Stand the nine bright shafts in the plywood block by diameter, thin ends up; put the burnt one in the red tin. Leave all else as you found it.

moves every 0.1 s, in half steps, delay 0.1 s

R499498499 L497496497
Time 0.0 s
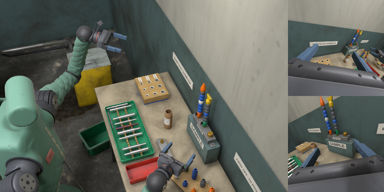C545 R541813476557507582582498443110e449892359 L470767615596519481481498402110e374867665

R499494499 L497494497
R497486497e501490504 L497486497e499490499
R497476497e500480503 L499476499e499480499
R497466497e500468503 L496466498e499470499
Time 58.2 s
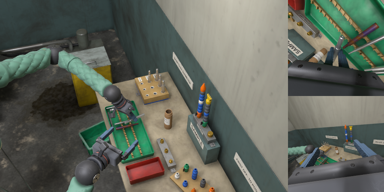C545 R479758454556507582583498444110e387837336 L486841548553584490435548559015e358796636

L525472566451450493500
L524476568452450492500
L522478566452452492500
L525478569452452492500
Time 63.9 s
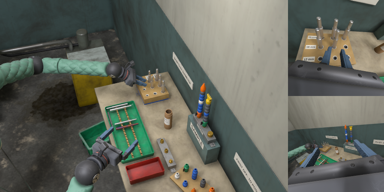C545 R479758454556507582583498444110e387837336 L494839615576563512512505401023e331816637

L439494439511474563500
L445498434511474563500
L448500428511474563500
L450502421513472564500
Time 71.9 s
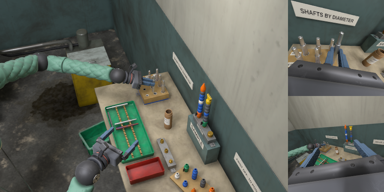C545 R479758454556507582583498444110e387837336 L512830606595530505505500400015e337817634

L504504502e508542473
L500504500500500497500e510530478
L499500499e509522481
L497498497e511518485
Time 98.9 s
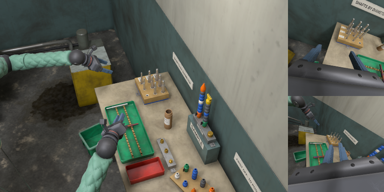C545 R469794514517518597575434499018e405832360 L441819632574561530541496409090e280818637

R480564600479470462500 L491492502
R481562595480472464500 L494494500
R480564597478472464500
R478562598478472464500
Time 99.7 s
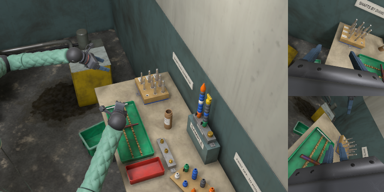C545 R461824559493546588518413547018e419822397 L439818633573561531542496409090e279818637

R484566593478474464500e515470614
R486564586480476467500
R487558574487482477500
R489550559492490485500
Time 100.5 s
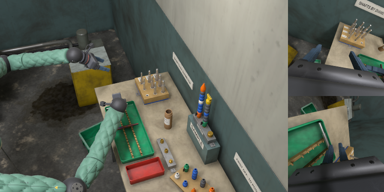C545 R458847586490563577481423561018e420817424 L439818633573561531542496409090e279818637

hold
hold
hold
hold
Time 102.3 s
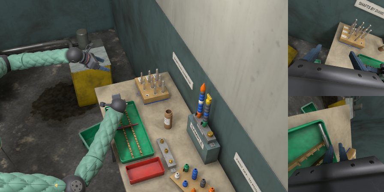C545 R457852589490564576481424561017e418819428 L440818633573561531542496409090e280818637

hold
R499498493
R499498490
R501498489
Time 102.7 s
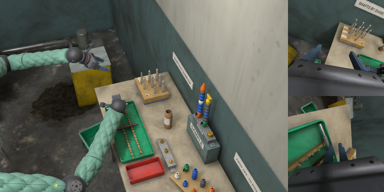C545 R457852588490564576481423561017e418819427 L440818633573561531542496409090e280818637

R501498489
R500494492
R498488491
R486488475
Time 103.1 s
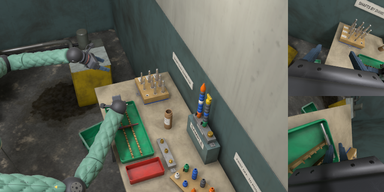C545 R457851587490564576481424561018e419819425 L440818633573561531542496409090e280818637

R474494459
R471498453
R474500459
R480502475
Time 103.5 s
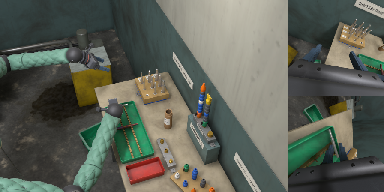C545 R452851578491564576481424561018e419821415 L440818633573561531542496409090e280818637

R488502487
hold
R499498496
hold
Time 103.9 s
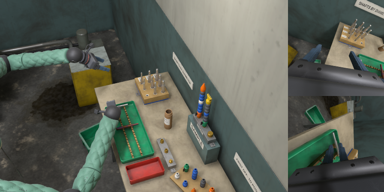C545 R450852577490564576481424562018e419822413 L440818633573561531542496409090e280818637

R497496497
hold
hold
hold
R498502504
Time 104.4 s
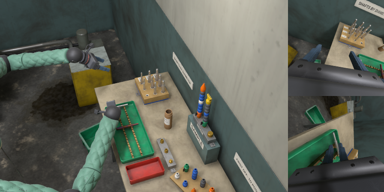C545 R450852576490564576481424561018e419822413 L440818633573561531542496409090e280818637

R497508511
R495512518503502500500
R495514521
R495514521
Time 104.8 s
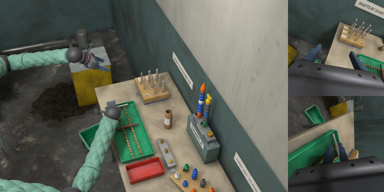C545 R450855580491563577481423561018e418823415 L440818633573561531542496409090e280818637

R496510517
R495506510
R498502504500500500495
R499500501
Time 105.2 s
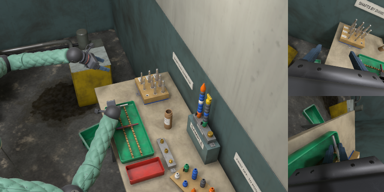C545 R450858583491563577481423561018e417824420 L440818633573561531542496409090e280818637

R497498500
hold
R497496500500500500487
hold
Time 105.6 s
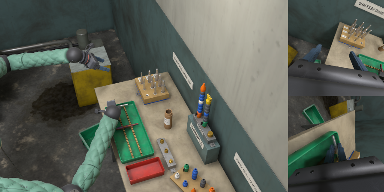C545 R450858584491563577481423561011e416824420 L440818633573561531542496409090e280818637

R499494499
R499484499
R501466499500502500500e501494513
R508444503505508512500
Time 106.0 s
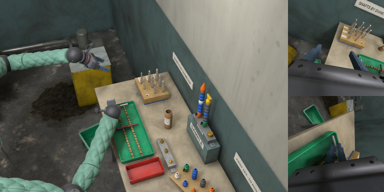C545 R450855584491563577482423561011e417823420 L440818633573561531542496409090e280818637

R518426508512516525500
R531428513517528539500
R540434517520536552500
R547442522524538556500
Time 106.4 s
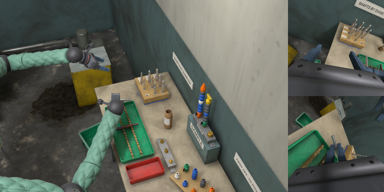C545 R455842586490554584510417555011e417823421 L440818633573561531542496409090e280818637

R554446524524540556500
R557454524523540555500
R561458523524540556500
R563460524524540556500
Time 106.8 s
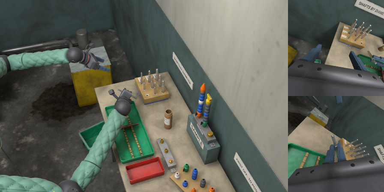C545 R468832592497535594559425530011e412828427 L440818633573561531542496409090e280818637

R565464524523540555500
R567468526524540556500
R567472523523540555500e479496563
R570474523523540558500e480490567
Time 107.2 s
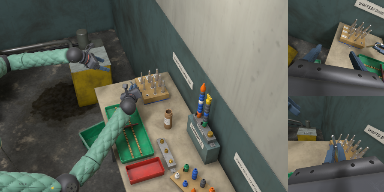C545 R485825598516519597592461492011e407829439 L440818633573561531542496409090e280818637

R566482521522538553500
R560496518518532543500
R550506516514526533500e495468556
R529508508509516519500e503470536
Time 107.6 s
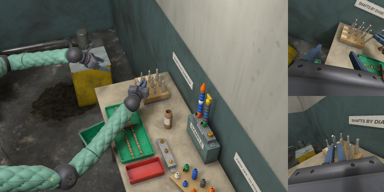C545 R499824603533514593594497467011e406826450 L440818633573561531542496409090e280818637

R507506499e506480516
R497504494
hold
R496496498
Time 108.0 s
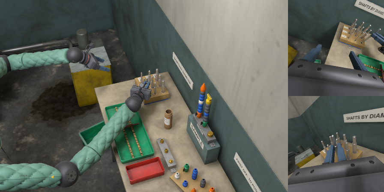C545 R501826603535514592593500464011e407824449 L440818633573561531542496409090e280818637

hold
hold
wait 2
R493496495
R492498494499498501500
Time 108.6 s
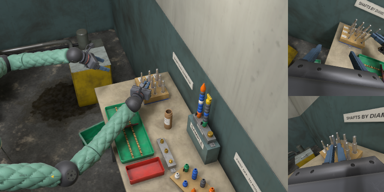C545 R501827604535514593593500464011e406824450 L440818633573561531542496409090e280818637

R493502495
R496504496
R494506497
R494506497
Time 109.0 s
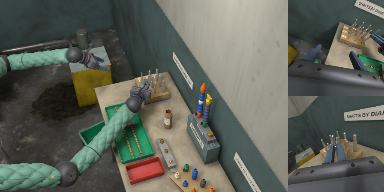C545 R501829603534515593594500465011e406825450 L440818633573561531542496409090e280818637

R494504497
R496504496
R496506496
R496506496e496494517
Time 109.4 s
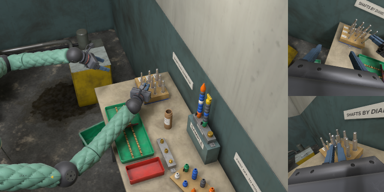C545 R500831603534515593594500465011e406825450 L440818633573561531542496409090e280818637

R494504497e501490516
R496504496e502488514
R496504496e499490517
R496504496e492496521
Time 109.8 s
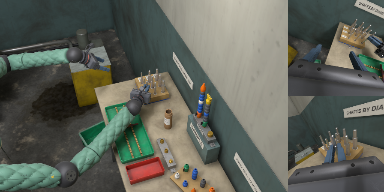C545 R500834603534515593594500465011e406825449 L440818633573561531542496409090e280818637

R494504497e489498524
R494506497e489500524
R496506496e489500524
R496504496e489500524
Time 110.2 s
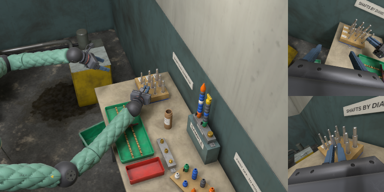C545 R500836603535515593594500465011e406825450 L440818633573561531542496409090e280818637

R496502496e490496522
R494500497e495492521
R494498497501500499513e498490518
R496496496
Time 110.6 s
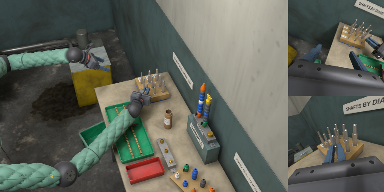C545 R500838603535515593594500465011e405825450 L440818633573561531542496409090e280818637

hold
hold
hold
hold
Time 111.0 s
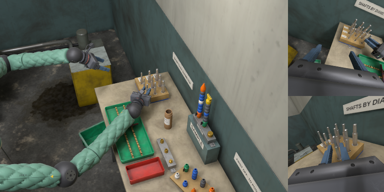C545 R500838603534514593594500465024e405825450 L440818633573561531542496409090e280818637

hold
hold
hold
R494492497
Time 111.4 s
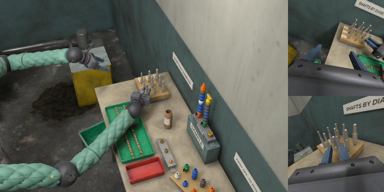C545 R500838603534514593594500465024e405825450 L440818633573561531542496409090e280818637

hold
hold
hold
hold
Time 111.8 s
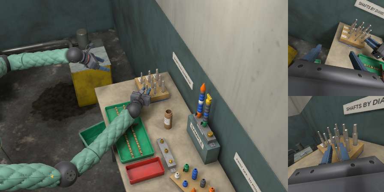C545 R500838603534514593594500465024e405825450 L440818633573561531542496409090e280818637

R492492483
R487490468499502501500
R482490454497504506500e508516458
R475488449495506507500e495532459
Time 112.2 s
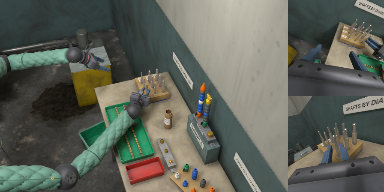C545 R499838600535515593594500465024e407826445 L440818633573561531542496409090e280818637

R473490446494506508503e492534459
R474490451492510512500e484532471
R474496453488514516500
R477496456486518518500
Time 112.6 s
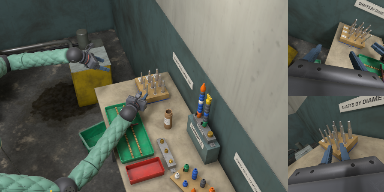C545 R494837588540524589590506458027e402838433 L440818633573561531542496409090e279818637

R480496454485520519500
R473498446483522523500
R460498426476530533500e487520485
R449500408470538541500e523492457
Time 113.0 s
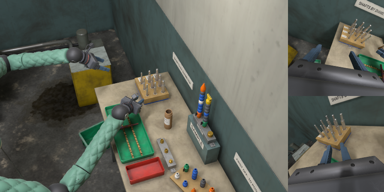C545 R490837579547538580582514445027e395846433 L440818633573561531542496409090e280818637

R442500401468542542500e551466443
R438506405468540542500e566444445
R435512408467540544500e572430451
R436518415467536541500e567428461
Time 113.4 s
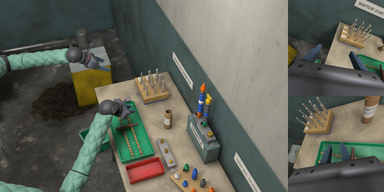C545 R478838559550569553556520420027e403841420 L440818633573561531542496409090e280818637

R448530431473530536500e555436471
R466534450480522526500e539450481
R483526475489510515500e519472497
R495514494
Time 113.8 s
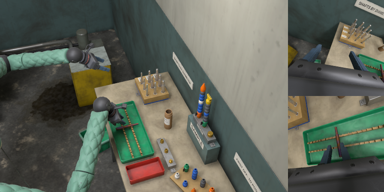C545 R467845543539588526530514406027e414829411 L440818633573561531542496409090e280818637

R497506500
R499502499499500501500
hold
hold
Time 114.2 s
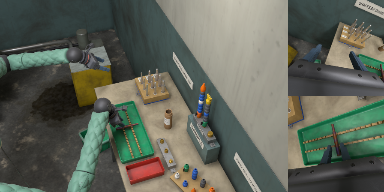C545 R467846543538589525529514405027e414828411 L440818633573561531542496409090e280818637

hold
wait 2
R500498500
hold
hold
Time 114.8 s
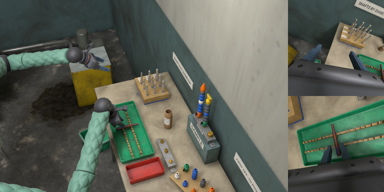C545 R467847543537589525530514405027e414828411 L440818633573561531542496409090e280818637

hold
R500506500
R504518504501500499500
R510528508
R514532509
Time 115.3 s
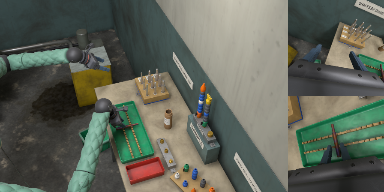C545 R468850544538589525530514406027e414829412 L440818633573561531542496409090e280818637

R512530508
R508522506
R506514503
R503508503501498499489
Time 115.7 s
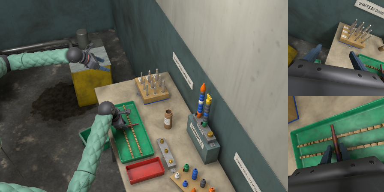C545 R471857546538589525530514405027e413830413 L440818633573561531542496409090e280818637

hold
R500500497500500500473
hold
R499498499
